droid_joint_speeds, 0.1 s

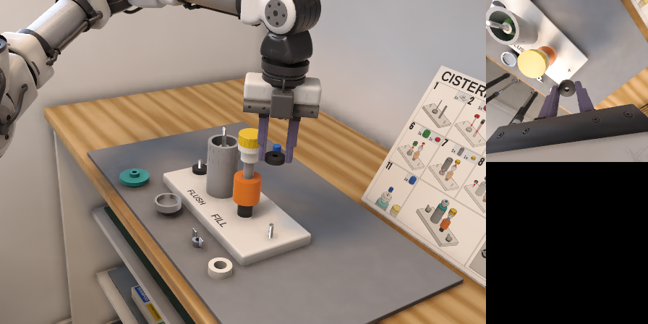R joints -40 110 80 111 68 92 53, 657 -143 187, 0 0 -100, 82 -58 0, 31. Torso joints 598. Base. Camera 161 -782 595, 50 73 -47, 84 -53 7

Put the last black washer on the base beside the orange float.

[0.07, -0.24, 0.39, 0.16, 0.37, -0.30, -0.11, 0.76, 0.000, 0.000, 0.000, 0.00]
